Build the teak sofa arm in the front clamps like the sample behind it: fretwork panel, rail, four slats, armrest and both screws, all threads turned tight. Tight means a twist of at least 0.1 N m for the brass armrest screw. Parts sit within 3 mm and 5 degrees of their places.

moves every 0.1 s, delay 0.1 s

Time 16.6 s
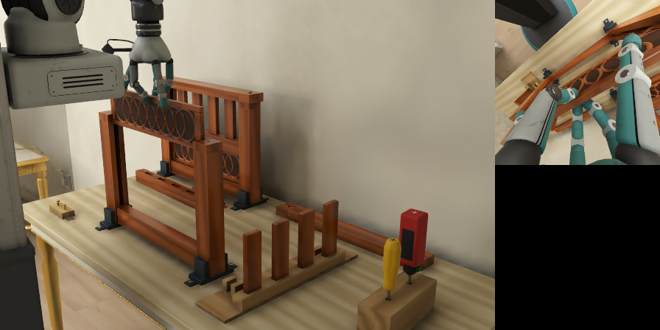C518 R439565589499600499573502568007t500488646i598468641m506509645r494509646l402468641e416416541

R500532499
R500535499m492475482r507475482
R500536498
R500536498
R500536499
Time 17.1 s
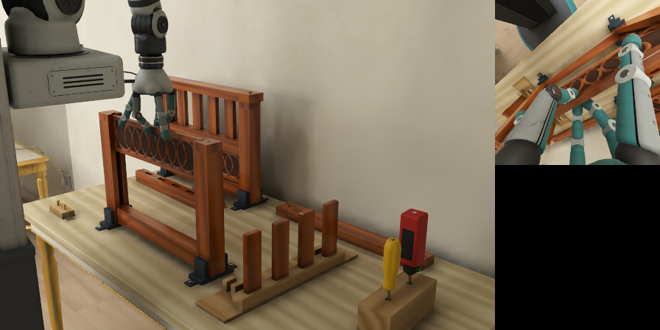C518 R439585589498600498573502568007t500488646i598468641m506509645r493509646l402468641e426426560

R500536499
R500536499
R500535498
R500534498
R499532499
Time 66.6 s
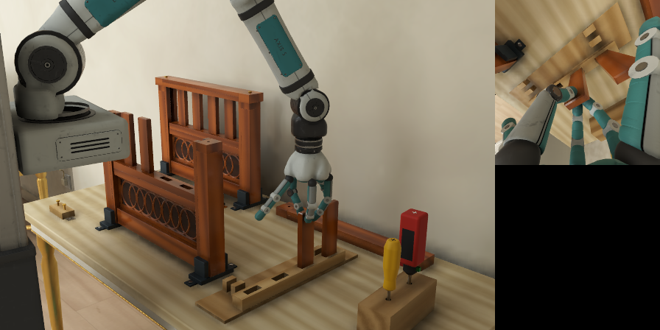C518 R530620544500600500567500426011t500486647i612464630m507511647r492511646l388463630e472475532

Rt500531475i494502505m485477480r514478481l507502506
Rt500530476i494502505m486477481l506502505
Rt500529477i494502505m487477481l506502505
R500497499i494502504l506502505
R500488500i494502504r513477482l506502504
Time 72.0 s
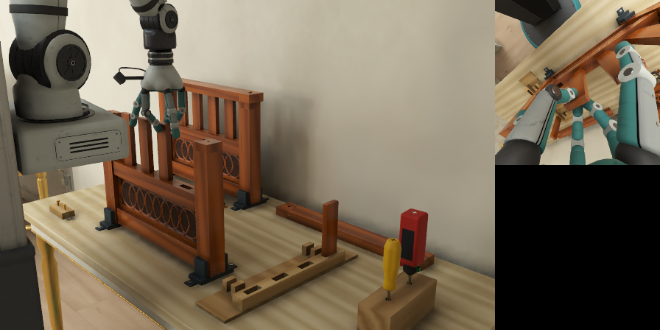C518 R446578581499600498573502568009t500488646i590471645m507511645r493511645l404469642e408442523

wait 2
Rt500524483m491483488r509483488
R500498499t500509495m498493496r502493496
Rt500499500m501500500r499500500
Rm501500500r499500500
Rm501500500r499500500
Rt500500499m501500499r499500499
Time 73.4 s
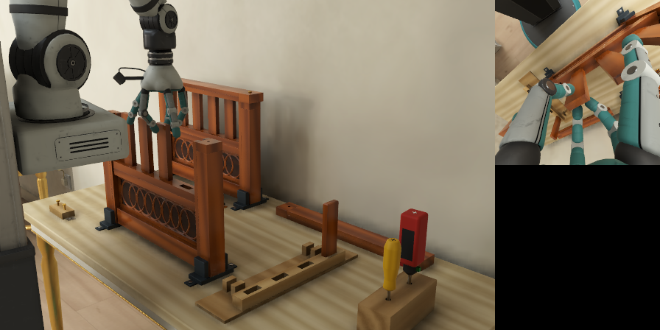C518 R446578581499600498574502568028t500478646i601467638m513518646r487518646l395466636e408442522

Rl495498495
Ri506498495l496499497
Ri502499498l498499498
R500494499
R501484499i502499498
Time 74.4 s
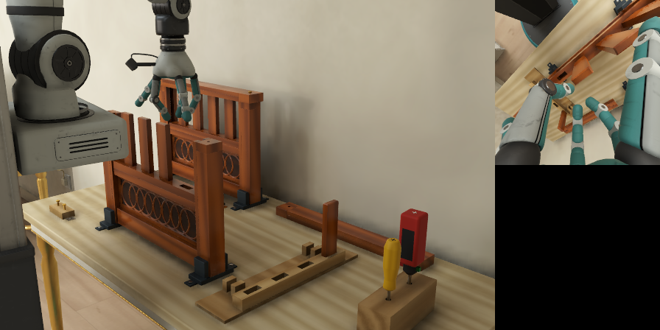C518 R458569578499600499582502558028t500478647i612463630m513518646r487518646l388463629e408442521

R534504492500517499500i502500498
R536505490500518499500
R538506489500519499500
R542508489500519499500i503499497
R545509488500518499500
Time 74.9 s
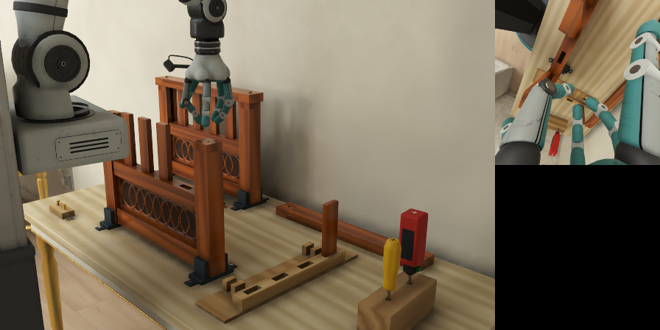C518 R479572574498600500596502526028t500478647i611464631m513518646r487518646l388463629e419444528

R547510488500518499500
R549511487500518499500i502499498
R550512487499518499500
R548512487500518499500
R545513488500518499500i500500499
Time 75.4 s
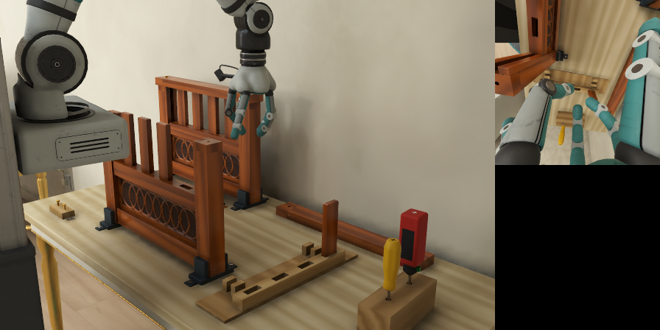C518 R506578568499600499600501492028t500478647i613464629m513518646r487518646l388463629e439450534

R542514489500519499500
R539514490500519499500
R536515490500518499500
R533516491500518499500i502499498
R531518492500518499500i502499498
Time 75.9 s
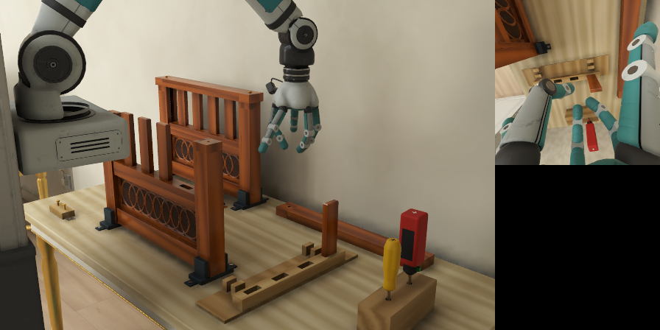C518 R528587562499600500590501457028t500478647i609465633m513518646r487518646l388463629e456461536

R531523492500517499500
R533531491500516499500i504499496
R529537492500515499500
R518538495500514499500
R508533498500510499500i502499498
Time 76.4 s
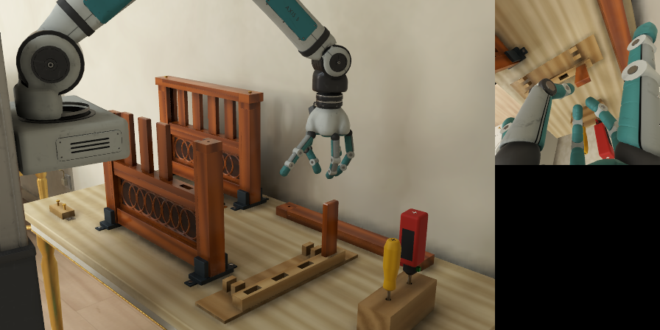C518 R545604559499600500573501431028t500478647i609465633m513518646r487518646l388463629e472476537

R502524499500505499500
R500514499
Ri504499496
hold
hold
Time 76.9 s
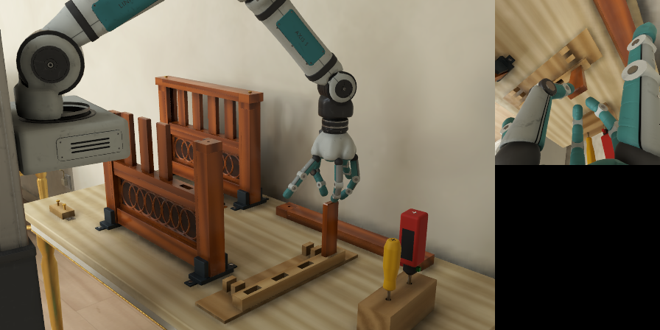C518 R546613558500600500567500426028t500478647i609465633m513518646r487518646l388463629e475481538

hold
hold
R498499500
hold
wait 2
R499507499
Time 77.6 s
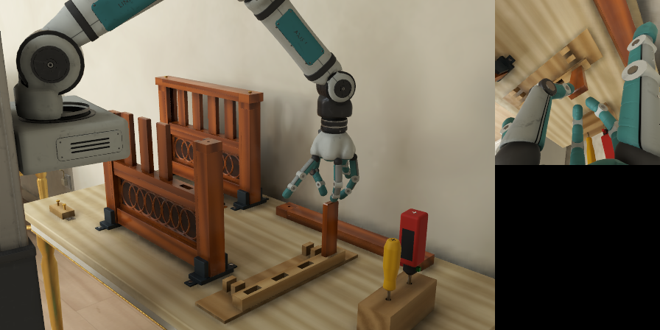C518 R546613559500600500568500426028t500478647i609465633m513518646r487518646l388463629e475480538

R499515499t500502500r500499500
R499517500t500505500m498497500r502496500
R499514500t500505500
R498508499t500505500r503496500
R499501499t500505500m498497500r503496500
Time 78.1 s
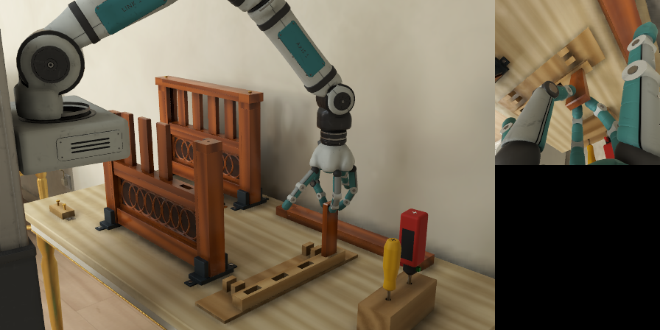C518 R546620559500600500568500426020t500483647i609465633m511516646r489515646l388463629e478485538

Rt500505500m498497500r503496500
Rt500505500m498497500r503496500
Rt500500499m497496500r500500499
Rt500507496m497496498r504495497
Rt500519487i501499499m491487490r510485489l504502504
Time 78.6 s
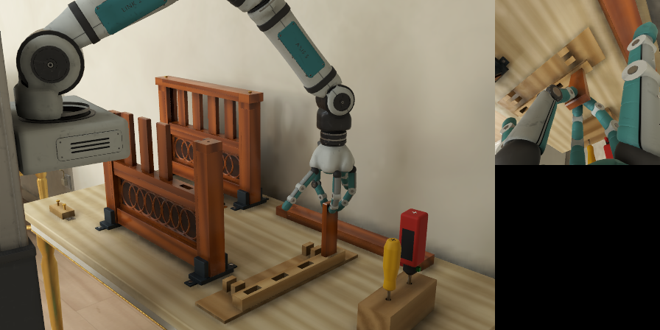C518 R546620559500600500568500426015t500486647i609465633m509513647r491513647l388463629e477485538

Rt500530478i498500502m486480483r515478482l506502505
Rt500531475i495501504m485478481r516476480l506502505
Ri494502505m487479483r514476481l506502505
R499497499t500530477i494502505l506502505
R499488499i495502504l506502505
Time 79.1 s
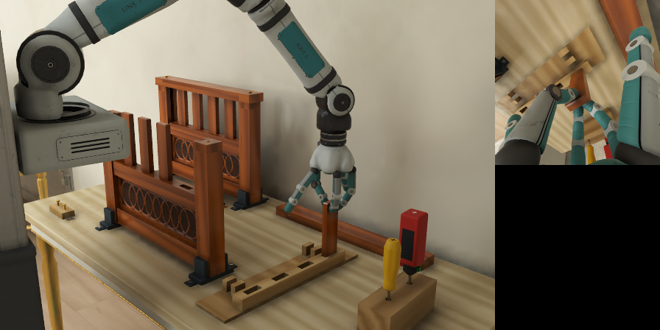C518 R546620559500600500568500426010t500489645i604466637m507512645r493512646l395466636e477485538

R499476500t500529477m488478483l506502504
R498461502r513475481l506502504
R497453505500499500500l506502504
R495459507500494500500l506502504
R493470509500488500500
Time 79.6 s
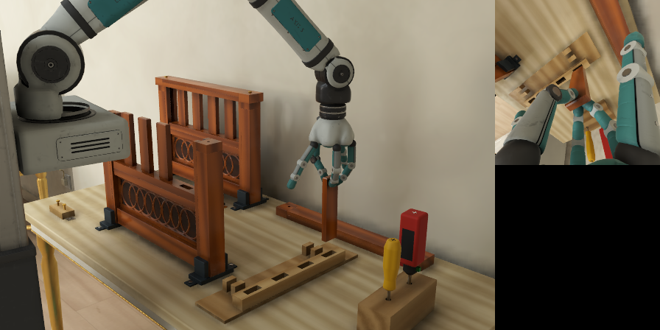C518 R545601560500600500570500429010t500488645i600467640m507512645r493512646l404469642e470473537

R493476511500484500500
R493478511500482500500
R492479511500481500500i499500500m489477483r512475481
R490479512500481500500
R488478513500482500500
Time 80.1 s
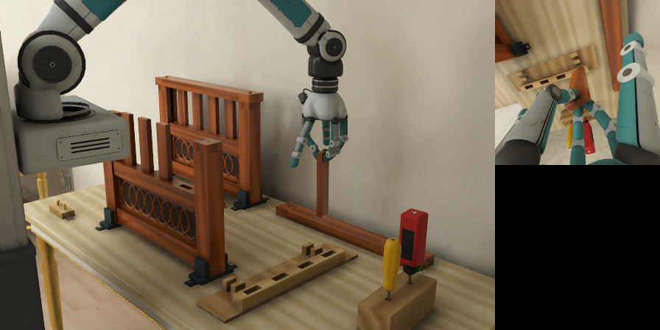C518 R540589567501600500590499457010t500488646i599468640m507512645r493512646l407470644e462467538

R486479512500482501500i496501502r511474481l499500499
R481479510500482501500i494502503
R477478507500482500500
R471478505500481500500i495502503m490477483l502501501
R467478503500481500500i495502503l503501501
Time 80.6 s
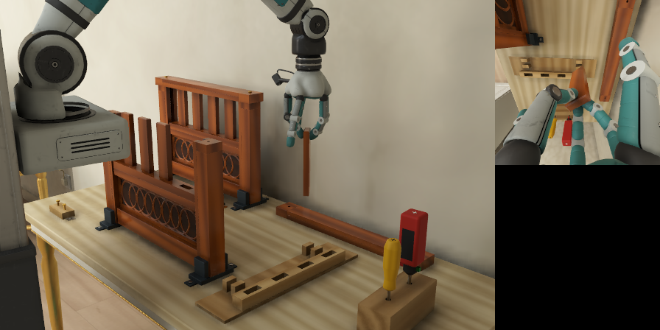C518 R529578572500600500600499491010t500488646i593470643m507512645r493511646l406470643e451458538

R462478501500482500500
R458478499500482501500
R454479497500482501500i499500500r510474481l502501501
R450479495500482501500
R449480493500483501500
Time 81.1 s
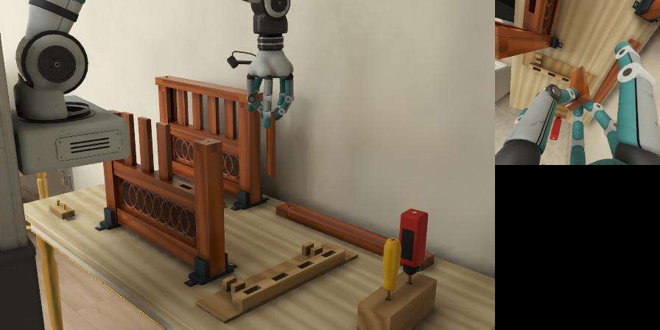C518 R505566572501600500597499526010t500488646i589471645m507512645r493511646l410471645e430447531

R448481493500484501500
R448482492500485501500m491477483
R449482492500485500500
R449483492500484500500
R449486492500484501500m492477483r509473481
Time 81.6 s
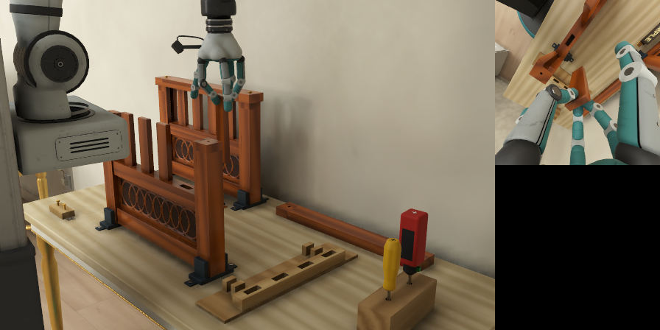C518 R477557568501600500584499554010t500488646i589471645m507512645r493511646l411471645e405442517

R455499493500486501500
R463513494500489501500
R478524496500494501500
R491528498500498501500
R498525499
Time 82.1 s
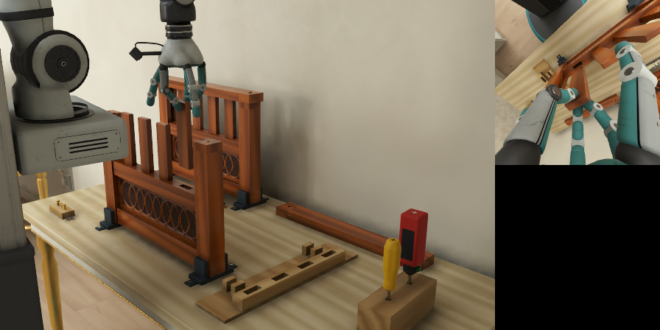C518 R460565565501600500574500567010t500488646i589471645m507512645r493511646l411471645e398442511

R500517499
R500509499
R500502499m493477484r508473481
hold
hold
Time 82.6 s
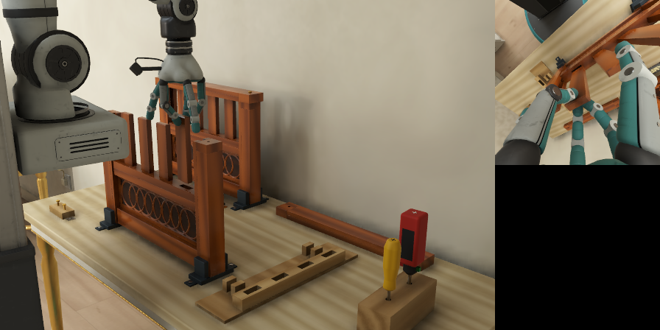C518 R460570565500600500574500567010t500488646i589471645m507511645r493511646l411471645e401442514

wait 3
R501500498
Rm494477485
hold
hold
R501504499499499500500
R502509499498498500500
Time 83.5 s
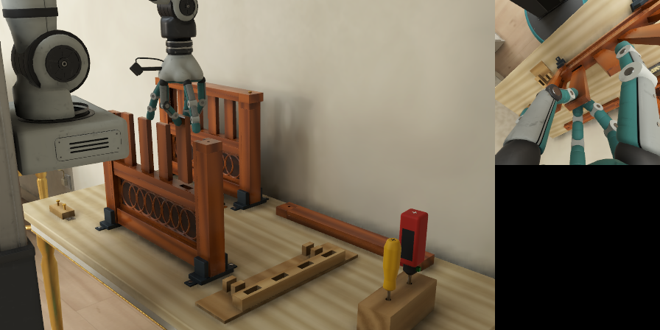C518 R460570565500600500574500567010t500488646i589471645m507511645r493511646l411471645e402442515

R502512499
R501512499m495477485r507473481
R500512498
R500510498
R500506499
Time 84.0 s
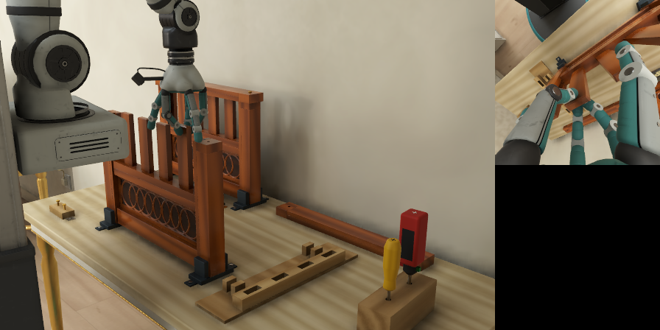C518 R460577565500600498573501569010t500488646i589471645m507511645r493511646l411471645e407442519

hold
hold
hold
R501499499t500516490m496489494r506487492l501501500
R501498499t500501500m500499500r500499500l500499500
Rt500499500m501500500r499500500l499500500
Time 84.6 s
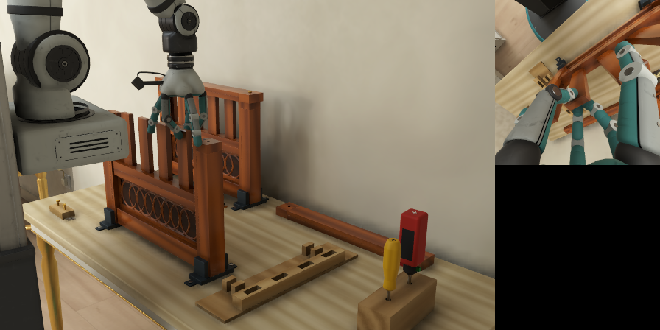C518 R461578565500600498573501568011t500487646i589471645m507512645r493512646l410469644e407442520

Rm501500500r499500500l499500500
Rt500500499m501500499r499500499l500501500
Rt500500499m501501499r499501499
Rt500496499i502500499m503504499r497504499l499501499
Rt500493499i512496493m506506500r495505500l490498495
Rt500493500i516495491m505505502l482496489
Rt500496501i516495490m503503502
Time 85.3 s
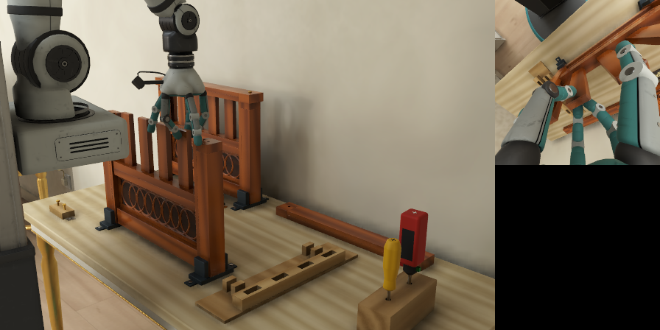C518 R461577565500600498573501568024t500480646i595469642m512517645r489516645l405468642e407442520

R500497499t500497501i512496491m502503502r498503501l488497491
R500489499t500494501m503504501r496505501l492498493
R503482500t500491500i507498494m505507500r495507501
R516484504t500489500m507509500r493509501l497499497
R530493509t500489500m507510500r493510500
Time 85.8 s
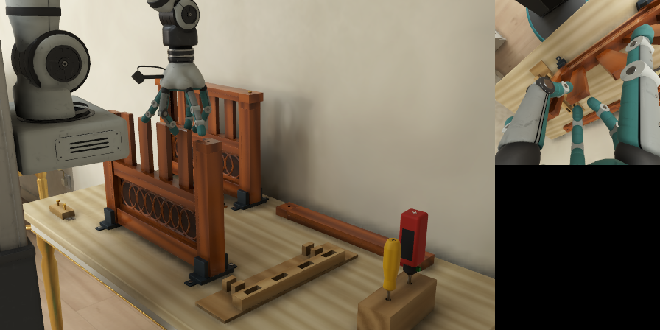C518 R462572565501600498573501569040t500471647i609465633m516523647r484522647l388464630e405442518

R540506513t500489500m507510500r492510500
R545515515t500489500m507510500r493510500
R546519515t500487500m507509500r493509500
R547525515
R546521514
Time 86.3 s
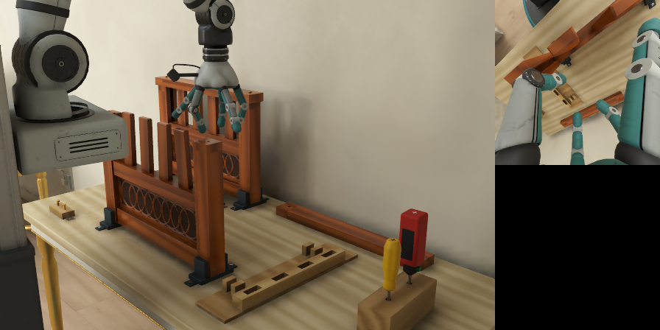C518 R484578573499600498573502568074t500454646i612464630m527537647r474536647l388464629e427446533

R545519514501501499500t500499500r499502500
R545518514
R545518514501500499500
R545518514
R545519514
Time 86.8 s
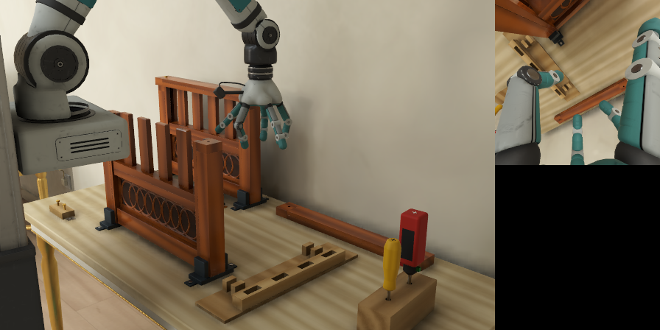C518 R510589582499600498573502568080t500452646i612464630m528539647r472539647l388464629e449458544

R544519515
R544518515
R544518514
R545519514501500499500
R545519514
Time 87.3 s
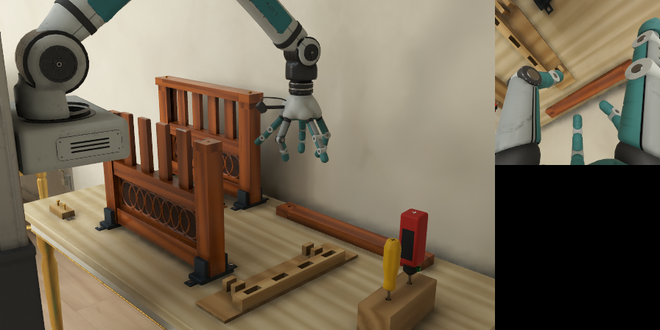C518 R535599591499600498573502568080t500452646i612464630m528539647r472539647l388464629e466477552

R544519515501501499500
R543520515
R541524513
R535531510
R526537508501500499500
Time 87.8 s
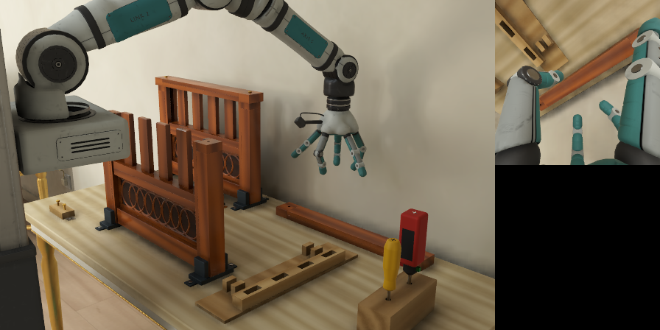C518 R558612600499600499574501567080t500452646i612464630m528539647r472539647l388464629e480506557

R515538505
R506534502
R501524500
R500515500
R500507500
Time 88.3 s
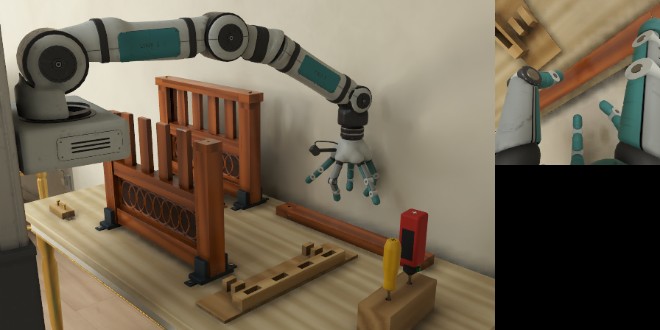C518 R564630602500600500574501567080t500452646i612464630m528539647r472539647l388464629e483525559

hold
hold
hold
hold
hold
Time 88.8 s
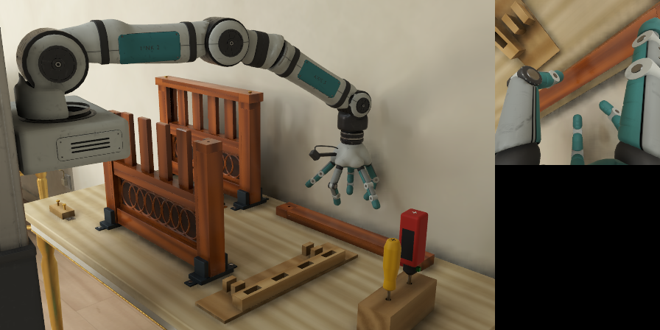C518 R565631602500600500574500567080t500452646i612464630m528539647r472539647l388464629e483525559

R498498499
R497498499
hold
hold
hold
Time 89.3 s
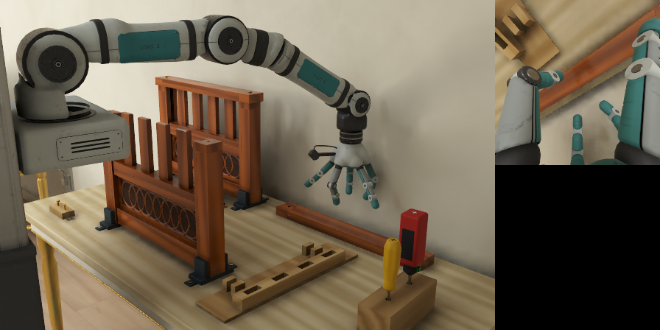C518 R564631602500600500574500567080t500452646i612464630m528539647r472539647l388464629e483524559

R499501498e501506500
R499508498e501512499
R499516499e500521500
R500521499e500526500
R499525499e500529500
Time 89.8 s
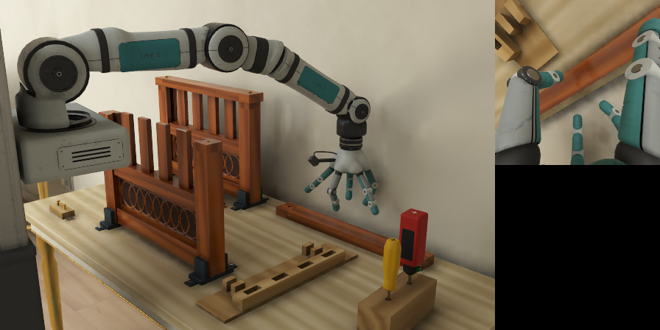C518 R564638602500600500574500567080t500452646i612464630m528539647r472539647l388464629e483531559

R500523499e500527500
R499518499e500523500
R499510499e500515500
hold
hold
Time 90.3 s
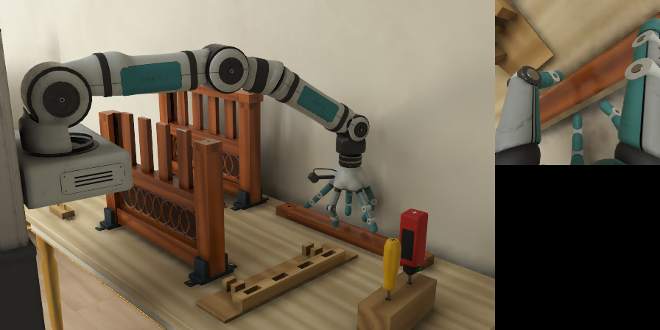C518 R564647602500600500574500567080t500452646i612464630m528539647r472539647l388464629e483540559

hold
hold
hold
R499509499
R500518499t500501500m499498500r501498500
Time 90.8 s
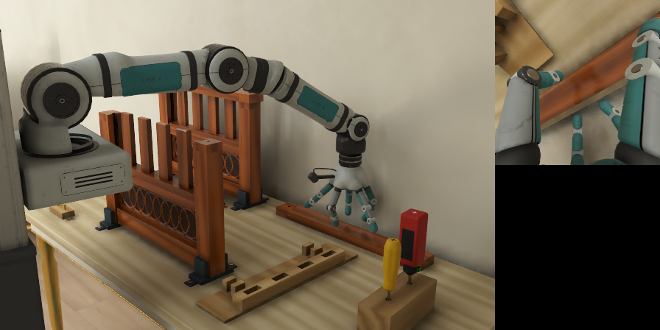C518 R564648602500600500574500567080t500452646i612464630m528539647r472539647l388464629e483541559

R500520499t500504500m497496500r503496500
R499515499
R499508499t500504500m497496500r503496500
Rt500504500m499500500r500499500
Rt500504500
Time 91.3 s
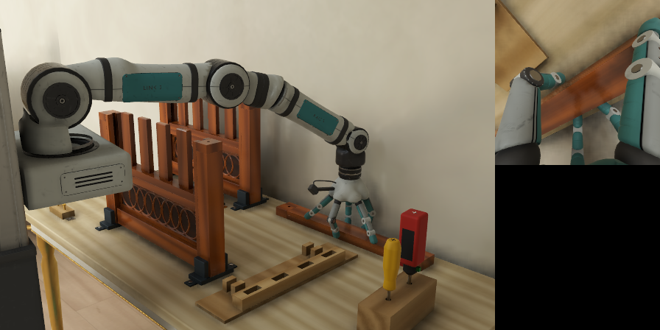C518 R564655602500600500574500567071t500457646i612464630m526536647r475535647l388464629e483548559

Rt500504501
Rt500504501
Rt500505500
Rt500506500
Rt500506500
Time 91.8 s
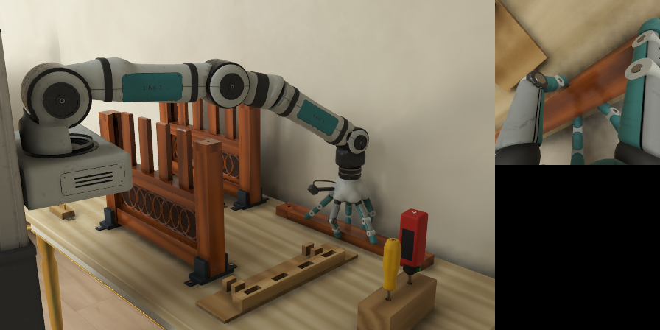C518 R564655602500600500574500567067t500463647i612464630m526536647r474536647l388464629e483548559

Rt500501500m500499500r500499500
Rt500512495i499500501m493489497r507489497l502500502
Rt500525488i496501503m486480492r515479492l505501504
Rt500533480i493502506m481473486r519473486l506502505
Rt500532481i493502506m483475488r517474487l506502505
Rt500534481i494502505m485474488r515473487l506502505
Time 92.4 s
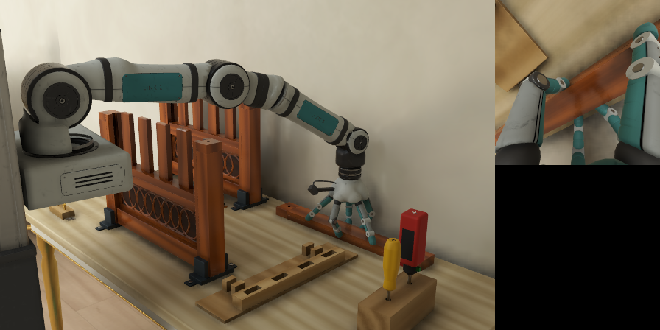C518 R564655602500600500574500567059t500467646i607465634m521534646r479534646l393465634e483548559

Rt500533481i494502505m487474488r514473487l506502505
Ri494502505m488473488r513472487l506502505
hold
R500497499r512471487l506503504
hold
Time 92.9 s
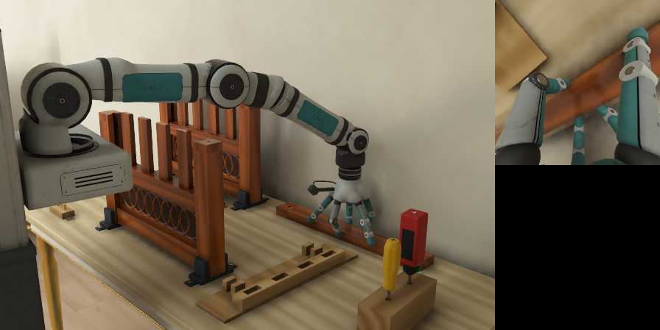C518 R564655602500600500574500567059t500467646i603465637m521534646r479534646l397465637e483548559

Rm489472488l506503504
Rr511471487l506504504
hold
R499491499
R499481499m490471488r510470487l506504504
R497467499
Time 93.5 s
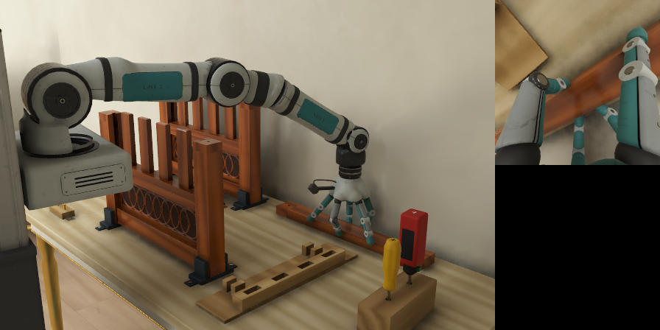C518 R565652602500600500574500567059t500467646i603464637m521534646r479534646l400465639e483545559

R493453498
R487446497m490471488r509469487l506504504
R480447495
R472451493
R466455492m491471488r508469487l506505504
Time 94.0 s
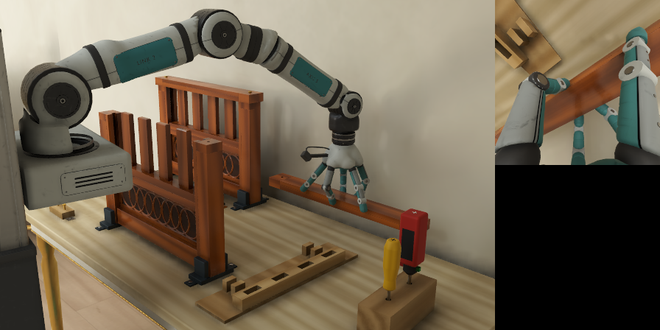C518 R556626600501600500574499567059t500467646i603464637m521534646r479534646l402465640e477514557

R461459491
R458463491m492471488r507469487
R456467490
R453471490500500501500
R452473489m493471489l506505504
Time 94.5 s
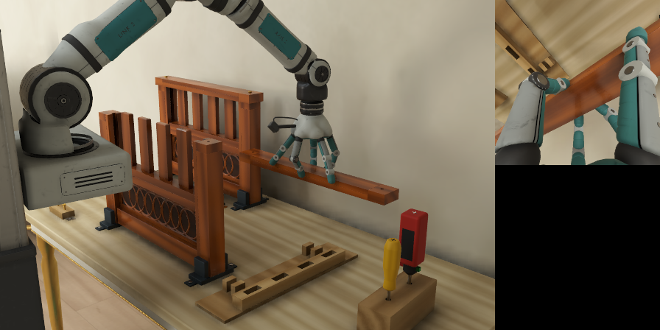C518 R533608595501600500574499567059t500467646i603464637m521534646r479534646l402465640e460487551

R451474489
R451474490r506468487
R452474491
R452474492
R452474492
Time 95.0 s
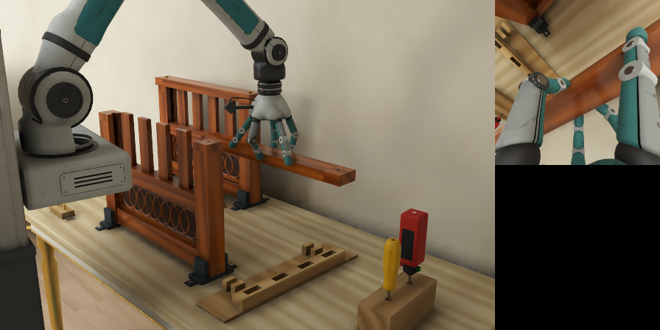C518 R506594590501600500574499567060t500467646i603464637m522534646r479534646l403465640e440469542

R451473493m494471489r505468487
R452471494
R453470496
R453470497m495471489r504468487
R453470498
